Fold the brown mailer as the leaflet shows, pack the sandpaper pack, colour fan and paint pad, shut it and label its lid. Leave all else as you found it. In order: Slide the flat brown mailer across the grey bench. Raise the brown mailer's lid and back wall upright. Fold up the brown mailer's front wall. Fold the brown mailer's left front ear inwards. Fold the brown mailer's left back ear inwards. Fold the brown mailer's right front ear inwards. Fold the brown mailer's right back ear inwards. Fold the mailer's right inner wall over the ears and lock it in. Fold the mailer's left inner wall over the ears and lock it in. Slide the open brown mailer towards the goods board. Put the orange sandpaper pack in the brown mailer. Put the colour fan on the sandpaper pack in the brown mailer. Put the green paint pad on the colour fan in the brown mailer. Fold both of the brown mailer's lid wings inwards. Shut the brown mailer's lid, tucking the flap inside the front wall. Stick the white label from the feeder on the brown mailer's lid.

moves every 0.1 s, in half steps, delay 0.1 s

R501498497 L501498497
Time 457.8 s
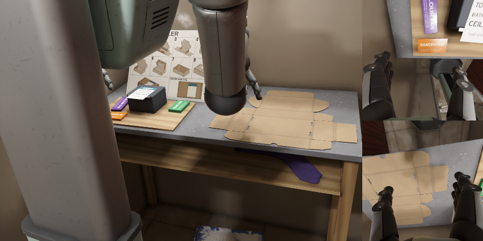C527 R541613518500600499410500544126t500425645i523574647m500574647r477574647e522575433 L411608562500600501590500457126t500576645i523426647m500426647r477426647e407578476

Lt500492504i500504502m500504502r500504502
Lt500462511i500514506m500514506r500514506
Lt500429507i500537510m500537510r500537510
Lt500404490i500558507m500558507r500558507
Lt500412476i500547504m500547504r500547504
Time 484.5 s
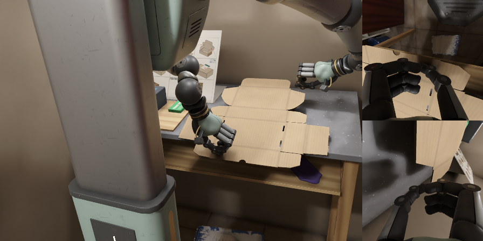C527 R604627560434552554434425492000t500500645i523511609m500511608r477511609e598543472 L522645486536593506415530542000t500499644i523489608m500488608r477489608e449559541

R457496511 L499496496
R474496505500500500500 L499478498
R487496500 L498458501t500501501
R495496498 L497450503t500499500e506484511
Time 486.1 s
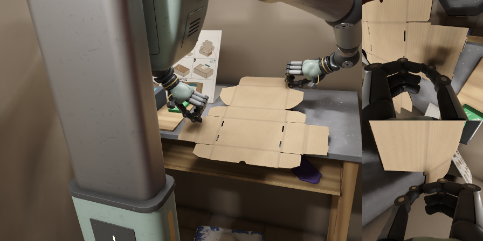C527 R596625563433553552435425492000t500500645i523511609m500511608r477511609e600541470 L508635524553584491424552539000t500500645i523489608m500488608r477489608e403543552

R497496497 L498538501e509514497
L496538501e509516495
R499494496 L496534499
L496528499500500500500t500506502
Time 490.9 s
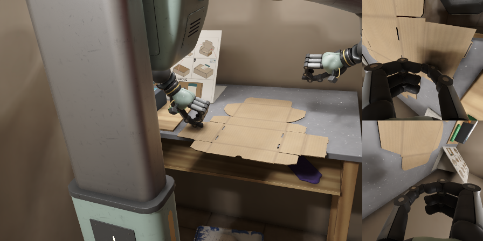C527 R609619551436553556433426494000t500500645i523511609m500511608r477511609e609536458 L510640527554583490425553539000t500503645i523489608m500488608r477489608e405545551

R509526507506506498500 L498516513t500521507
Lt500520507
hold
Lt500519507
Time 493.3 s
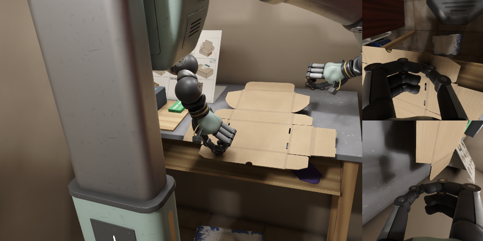C527 R613626553440551561432427494000t500500645i523511609m500511608r477511609e605542460 L523645486537593504417530547000t500499644i523489608m500488608r477489608e447560541

R488518508498494501500e469518543
R479532518496490501500
R466528525498490501500 L496500501
R459520521498492501500
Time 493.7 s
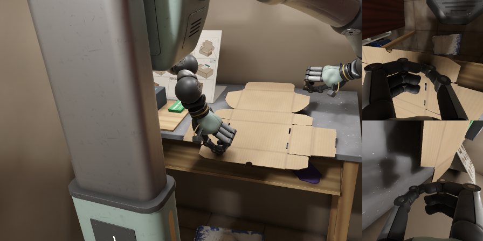C527 R611630555437552558433426493000t500500645i523511609m500511608r477511609e599545468 L523645486537593504417530547000t500499645i523489608m500488608r477489608e447560541

R457508516
R453498512 Lt500502501
R462488507
R474482503 L499496498
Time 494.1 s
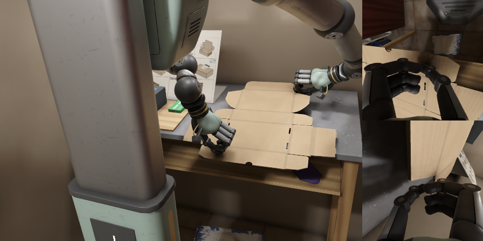C527 R602633560435552555434426491000t500500645i523511609m500511608r477511609e595547472 L522645486537593504417531547000t500499645i523489608m500488608r477489608e447560541

R485484501 L499480498t500502501
R493492498 L498462501
L498454501t500499500e513486506
L503456501502500499500t500499500
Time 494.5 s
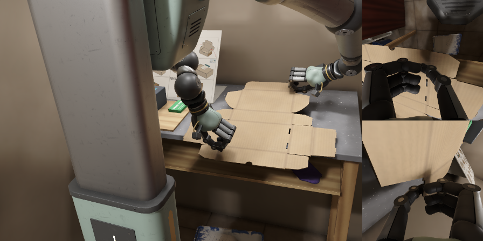C527 R599631561435552556433426491000t500500645i523511609m500511608r477511609e599545468 L522640486537593504417531547000t500501645i523489608m500488608r477489608e447559541

L521462516509496490500
L538472535517494481500
L548484544521496475500e502474516
L549494548525498474500e514456522
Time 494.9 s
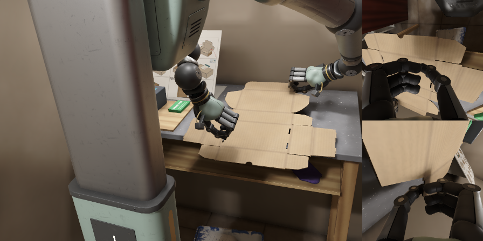C527 R599631561435552556434426491000t500500645i523511609m500511608r477511609e599545468 L527633490543590511419533547000t500500645i523489608m500488608r477489608e449556543

L548502551525502474500e536436523
L543510548524506477500e555424518
L527520535517504483500
L512530517509502490500
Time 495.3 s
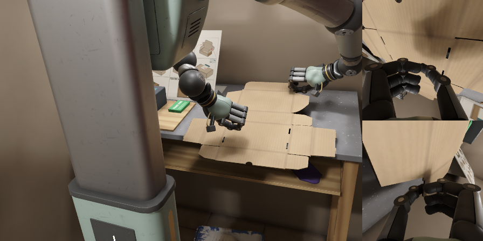C527 R599631561435552556433426491000t500500645i523511609m500511608r477511609e599545468 L538633501558577525425538554000t500500645i523489608m500488608r477489608e456545547

R495496498 L502534506
L499534503
L496536501
L496534499t500501500e505516490
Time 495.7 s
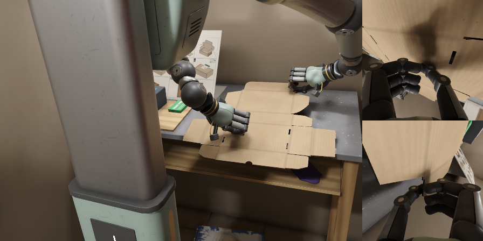C527 R599631561435552556433426491000t500500645i523511609m500511608r477511609e599545468 L540640503561574528427539556000t500499645i523489608m500488608r477489608e463542545

Rt500501500 L497526497e500514494
Le501512496
Rt500502500 Lt500507504
Lt500510506
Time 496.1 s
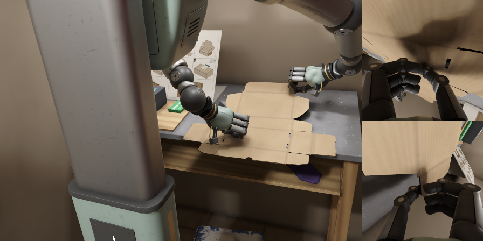C527 R598630561435552555433426491000t500499645i523511609m500511608r477511609e599545469 L540643504562573529427539556000t500492640i523489608m500488608r477489608e463544544

L499516492498502501500t500511507
Rt500502499 Lt500512507
R499496496 Lt500514508
Lt500513507
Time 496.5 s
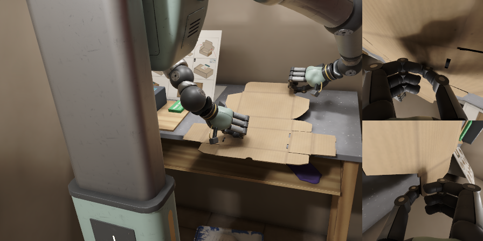C527 R598631561435552556433426491000t500499646i523511609m500511608r477511609e599545469 L540643504562573528427539556000t500492640i523489608m500488608r477489608e463544544

R499496496t500502499 Lt500514508
Lt500515508
Lt500517508
Rt500503498 Lt500518509
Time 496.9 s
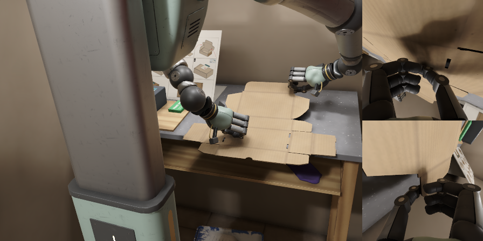C527 R598630560435552556433426491000t500500646i523511609m500511608r477511609e600545468 L540643504562573528427540556000t500492641i523489608m500488608r477489608e463543544

R497486492496496501500 Lt500519509
R494460483491488503500 Lt500520509
R491436474487482505500 Lt500521510
R487420464482476504500 Lt500522510
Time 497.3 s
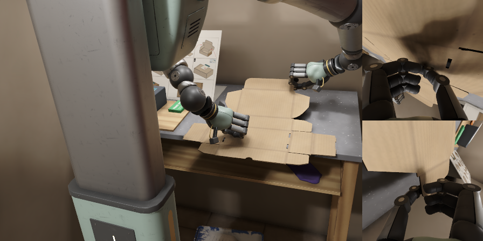C527 R598625558431553549435424491000t500501645i523511609m500511608r477511609e601542468 L540643504562573528427540556000t500494641i523489608m500488608r477489608e463543544

R484414455479474506500 L498520494t500524510
R480416450479476506500t500501499 Lt500525510
R477422442480480505500 Lt500526511
R475428437484484502500 Lt500527511
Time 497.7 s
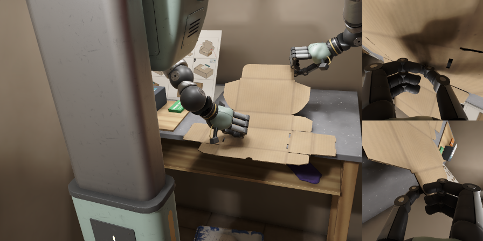C527 R594607548422556529439421491000t500500645i523511609m500511608r477511609e607526468 L540642504562573528428540556000t500495642i523489608m500488608r477489608e463543544

R472436429487488500500t500501500 Lt500527511
R469444424489488500500 Lt500529511
R467452419487488500500 Lt500529511
R466460417484484502500 Lt500530511
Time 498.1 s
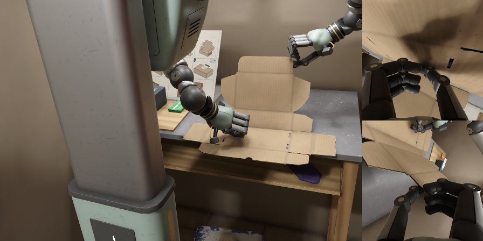C527 R587594532421558517440420493000t500500645i523511609m500511608r477511609e614513456 L541642504562573528428541556000t500496643i523489608m500488608r477489608e463543544

R464470417479480501500 Lt500531511
R462480418477476500500
R459490415474474499500e495462517 Lt500531510
R458502419471474497500 Lt500531510
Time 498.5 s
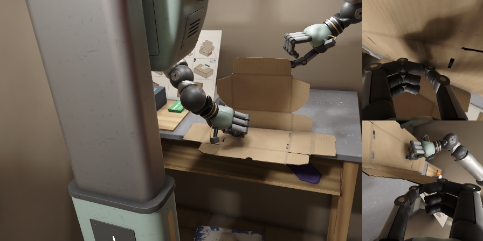C527 R580588513420560497441420496000t500500645i523511609m500511608r477511609e616505450 L541642503563573528428541556000t500497644i523489608m500488608r477489608e463543544

R457518426471476496500 Lt500532510
R453540440475478494500
R453554457480484492500 Lt500533510
R459556474489496493500
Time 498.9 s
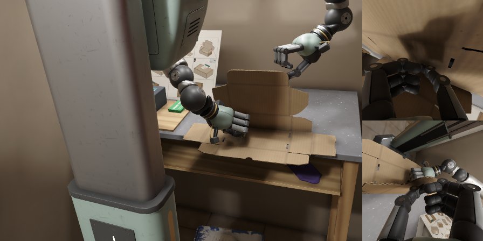C527 R570594498425559472438422502000t500502644i523511609m500511608r477511609e614502456 L541642503563573528428541556000t500498644i523489608m500488608r477489608e463543544

R478530491t500499500e502532495
R513480506503500501500 Lt500534510
R539444526508502506500t500498501
R548440544518512508500 Lt500533509
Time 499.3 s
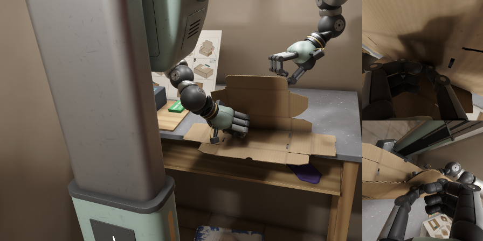C527 R569596497425560471437422502000t500501644i523511609m500511608r477511609e614507457 L541642503563573528428541556000t500498644i523489608m500488608r477489608e463543545

R545456560524520508500
R543478574528524507500 Lt500533510
R540496581527524503500
R537510586526524501500 Lt500532510
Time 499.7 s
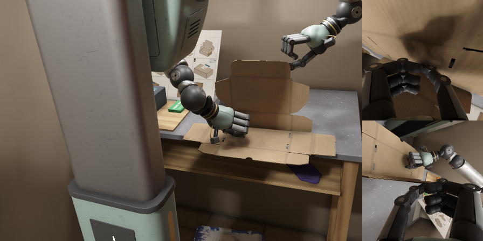C527 R579588512419559493441419497000t500500645i523511609m500511608r477511609e615504452 L541642503563573528428541556000t500499644i523489608m500488608r477489608e463543544

R534520588523522500500
R533530586519520500500t500499500
R532540584515516501500
R529548581513512500500 Lt500531509
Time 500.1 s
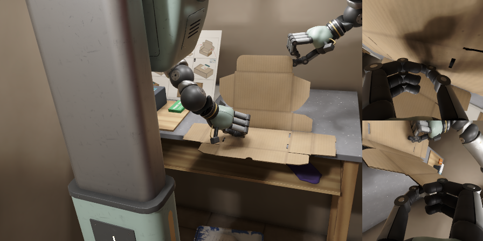C527 R587593531420558514441420493000t500500645i523511609m500511608r477511609e615511455 L541642503563573528428541556000t500499644i523489608m500488608r477489608e463543544

R525554576513512500500
R525562570513512500500
R521564558512514498500t500501500 Lt500531510
R514552544514514497500
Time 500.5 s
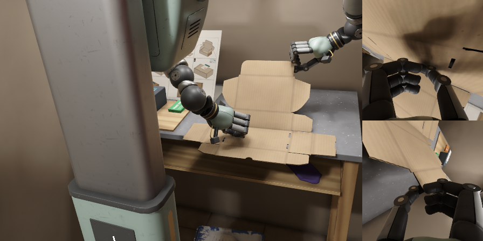C527 R593605547421556526441420491000t500499645i523511609m500511608r477511609e608522468 L541642503563573528428541556000t500498643i523489608m500488608r477489608e463543544

R509536526512512498500
R504518511 Lt500532510
hold
hold
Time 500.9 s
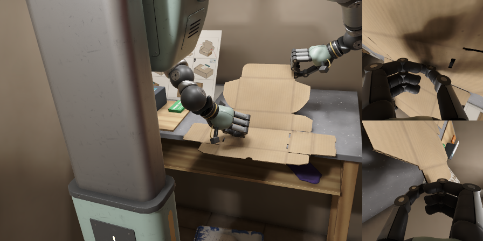C527 R595612552423555534439421490000t500500645i523511609m500511608r477511609e604529471 L541642503563573528428541556000t500499643i523489608m500488608r477489608e463543544

hold
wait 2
R497502503 Lt500533510
hold
hold
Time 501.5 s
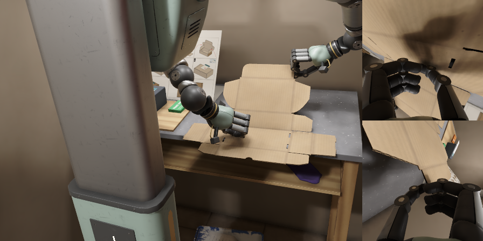C527 R595612552424555534439421490000t500500645i523511609m500511608r477511609e604530471 L541642503563573528428541556000t500499643i523489608m500488608r477489608e463543544

hold
R491496503 L489514504
R484494510498498501500 L486504507
R479492512 L476504517
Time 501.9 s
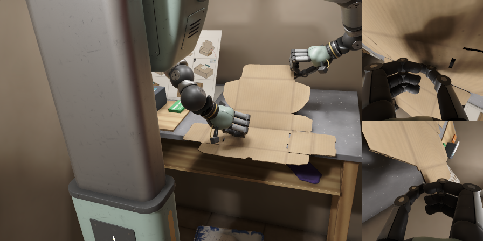C527 R595612553424555534439421490000t500500645i523511609m500511608r477511609e604530471 L541641503563573527428541556000t500500644i523489608m500488608r477489608e463543545

R477492513497498499500 L471510525e476498511
R478492510 L467512527t500526507e464504513
R481494507 L468512524e460510512
L478500516t500524506e460512512
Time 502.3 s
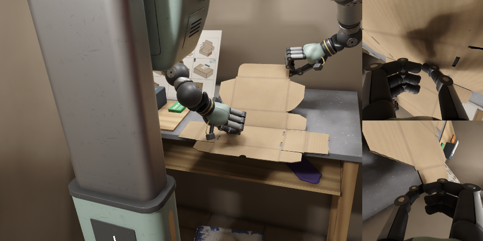C527 R591611555423555532439421490000t500500645i523511609m500511608r477511609e603528473 L537640507562573527428540556001t500507647i523489608m500488608r477489608e458542548

R497500499 L488488508t500523506
L492478503t500518504
L489472504499500503500t500507502
L462472513485500505500t500495499
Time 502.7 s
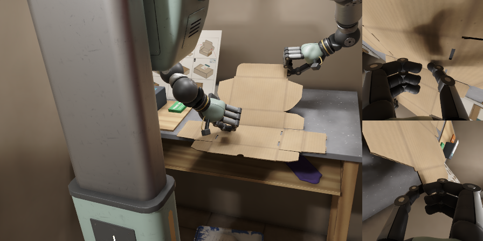C527 R590611556423555532439421491000t500500645i523511609m500511608r477511609e603529473 L535637509562574528428540556017t500523653i523489608m500488608r477489608e452542550

L432476529470500506500t500483495e379484535
L416482539464502506500t500481494e365472531
L414488544464502507500t500483494e381456524
L417498547463502509500t500487495
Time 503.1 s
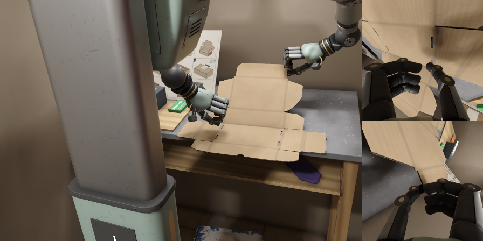C527 R590611556423555532439421491000t500500645i523511609m500511608r477511609e604528473 L523632514559580514426546550007t500513650i523489608m500488608r477489608e430538556

L426510543465502508500
L448522532476500504500e436494493
L470534517488500502500t500497499e464522488
L485540505494500502500e487532488
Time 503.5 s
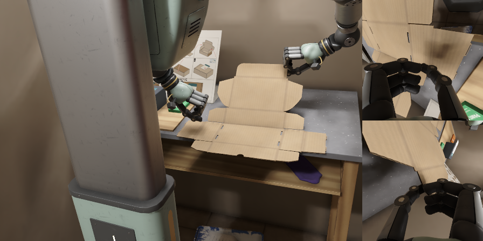C527 R590611556423555532439421491000t500500645i523511609m500511608r477511609e603528473 L508634523555584494424552539000t500502646i523489608m500488608r477489608e411532557

L494540500
L499538498
L497536499
L496528499
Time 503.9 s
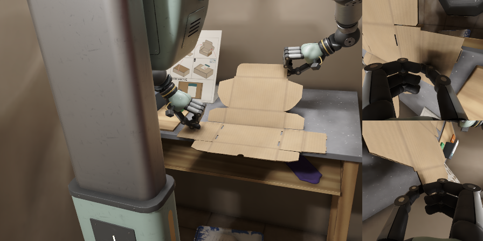C527 R590611556423555532439421491000t500500645i523511609m500511608r477511609e603528473 L507642524554584492424553537000t500497643i523489608m500488608r477489608e409538555

Lt500506503
hold
Lt500510506
Lt500512506
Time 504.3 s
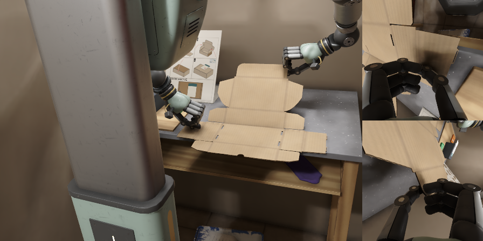C527 R589611556423555532439421490000t500500645i523511609m500511608r477511609e603529473 L506643525554584492424552538000t500490640i523489608m500488608r477489608e409538555

L504518494t500514507
R501498497 Lt500515507
R503498497 Lt500517508
Lt500518508
Lt500519509
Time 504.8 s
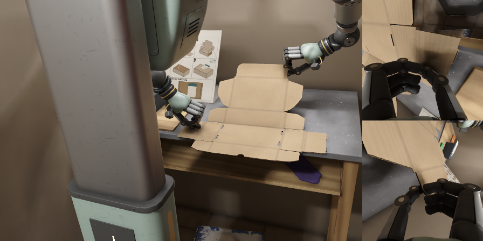C527 R590610555423555532439421490000t500500645i523511609m500511608r477511609e603529473 L506643524554584492423552538000t500491640i523489608m500488608r477489608e409538555

Lt500520509
Lt500522509
R497488491496498501500 Lt500521508
R491466474492492501500 Lt500522508
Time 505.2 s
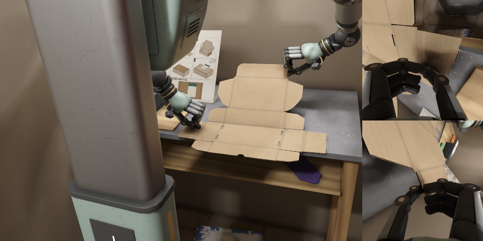C527 R590610555423555532439421490000t500500645i523511609m500511608r477511609e603529473 L506642524554584492424552538000t500493642i523489608m500488608r477489608e409538555

R484448455490490501500 Lt500523508
R478440438488490502500 Lt500524508
R472440427487490500500 Lt500525508
R468446422489490500500 Lt500525508
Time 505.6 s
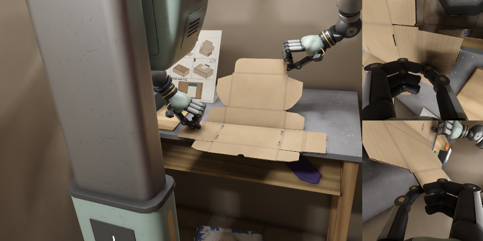C527 R587601546421557524440420492000t500500645i523511609m500511608r477511609e609520466 L506642524554584492424552538000t500495643i523489608m500488608r477489608e409538555

R467454419487486500500 Lt500525508
R466462417483482500500e514458469 Lt500525508
R461472416478478499500e504458488 Lt500525508
R459482415475476501500e499466504 Lt500525508
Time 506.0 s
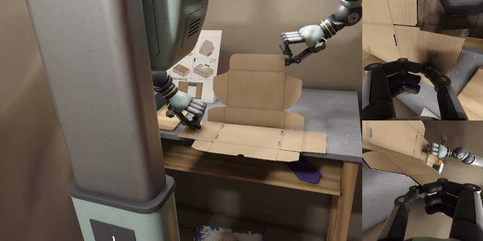C527 R580591528420559511440420494000t500500645i523511609m500511608r477511609e615512453 L507642524554584492424552538000t500497643i523489608m500488608r477489608e409538555

R457494416472474499500 Lt500526508
R456508418470474498500
R453526428471476496500
R451548445474480492500 Lt500528509
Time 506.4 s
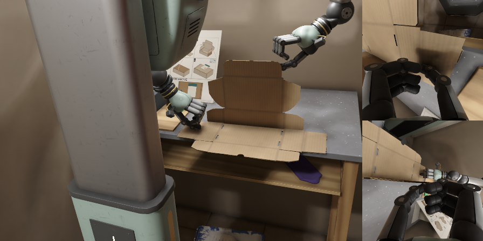C527 R571589509421559485440420499000t500500645i523511609m500511608r477511609e615506455 L507642524554584492424553538000t500498643i523489608m500488608r477489608e410538555

R445568465483490489500t500499500
R443576484496504489500t500499500
R442578499505514485500
R443576512510520481500e505538473
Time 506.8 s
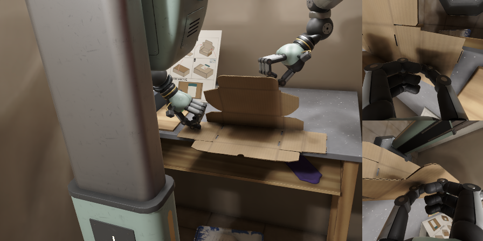C527 R560602501427562472435425505000t500501645i523511609m500511608r477511609e613513458 L507642524554584492424553538000t500498643i523489608m500488608r477489608e410538555

R444570520514524480500 Lt500527509
R443562525515528478500
R452554519515530476500t500498501
R464548511515532476500
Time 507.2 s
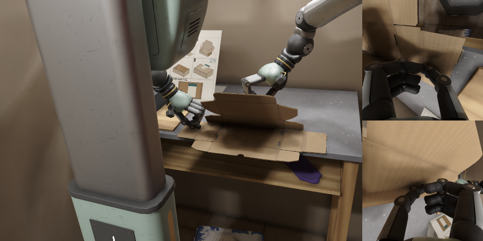C527 R547618504434574489425435510000t500501644i523511609m500511608r477511609e614521453 L507642524554584492424553538000t500498643i523489608m500488608r477489608e409538555

R473546501515530476500
R481542494515528476500 Lt500526509
R487544488515528476500t500497502
R489552487513528476500 Lt500525508
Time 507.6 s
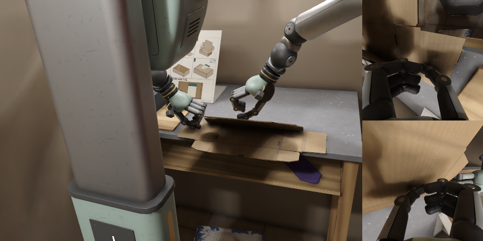C527 R542628505448585509418447521000t500502643i523511609m500511608r477511609e615526447 L507641524554584492424553538000t500498643i523489608m500488608r477489608e409538555

R491552486510522480500t500495504e494528496
R493548487507512485500t500494504e492526503 Lt500524508
R497538491t500492505e494520502
R498528494501502496500t500490506
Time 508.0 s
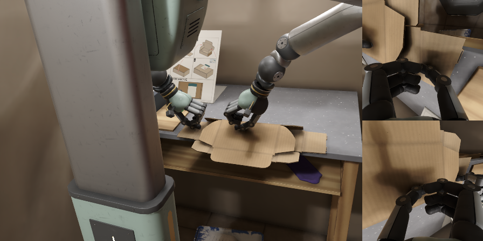C527 R540637503463590523414458530000t500508641i523511609m500511608r477511609e614531445 L507641524554584492424553538000t500498643i523489608m500488608r477489608e410538555

hold
Rt500486508
R500516500t500484509
Rt500483509
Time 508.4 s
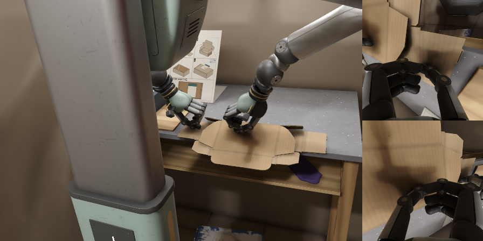C527 R540639502465590525414459530000t500511639i523511609m500511608r477511609e614532445 L507642524554584492424553538000t500498643i523489608m500488608r477489608e410538555

Rt500481510 Lt500523508
Rt500480510
Rt500478511
R503508503498498501500t500477511
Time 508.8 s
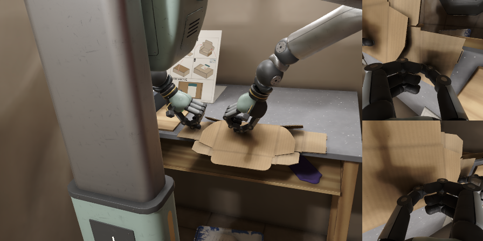C527 R539639502465590524414459530000t500510640i523511609m500511608r477511609e614532445 L507642524554584492424553538000t500498643i523489608m500488608r477489608e410538555

R508486510494496506500t500476511
R512466515490490514500t500474511
R516458520490484519500t500474509
R515456518488478521500t500479506 Lt500523508
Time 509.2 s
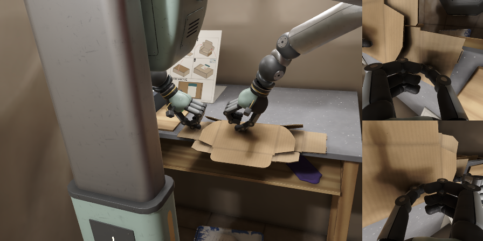C527 R540634503459589520415455528000t500498647i523511609m500511608r477511609e615530445 L507642524554584492424553538000t500498643i523489608m500488608r477489608e410538555

R516458515487474522500t500486503
R519462512487474522500t500488502
R526458508487474524500t500492501
R533454499489474523500t500496501
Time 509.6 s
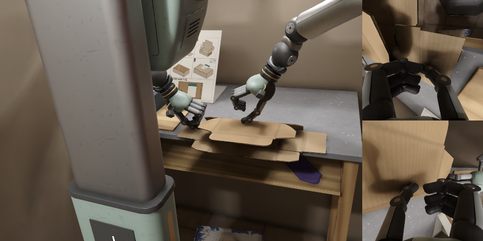C527 R543625506443582503420443518013t500481652i523511609m500511608r477511609e615525449 L507642524554584492424553538000t500498643i523489608m500488608r477489608e410538555

R543450489488474521500t500501500e498468524
R546446481488474521500t500507498
R553436481488476521500t500514496 Lt500522508
R554432485488478519500t500515496
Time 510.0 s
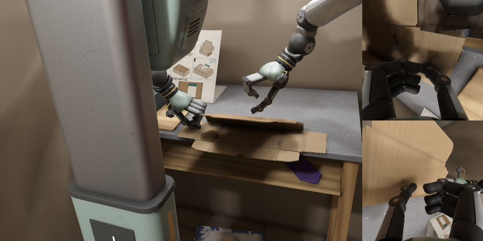C527 R551614503431571485428431508015t500479652i523511609m500511608r477511609e615519453 L507642524554584492424553538000t500498643i523489608m500488608r477489608e409538555

R555426493489480517500t500514495
R553426506494486513500t500513496
R555430523505498509500
R554440538514510510500
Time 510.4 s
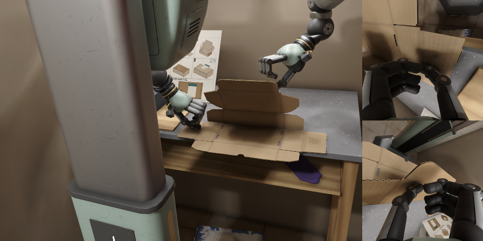C527 R563598501426560471436423503000t500494647i523511609m500511608r477511609e613510459 L507642524554584492424553538000t500497643i523489608m500488608r477489608e409538555

R549458548520516508500t500503499
R547476553521520505500
R547490547520520503500
R549496536517518500500
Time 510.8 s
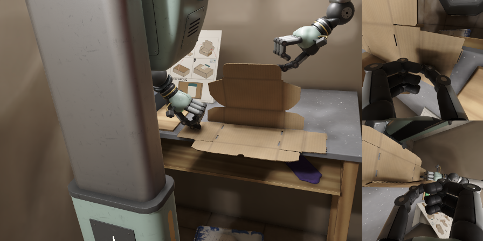C527 R574589511420559488441419499000t500500646i523511609m500511608r477511609e615507455 L507642524554584492424553538000t500497643i523489608m500488608r477489608e409538555

R559500515513516495500
R564500496513516493500 Lt500523508
R556498484509514490500e510490452
R540498481506510492500
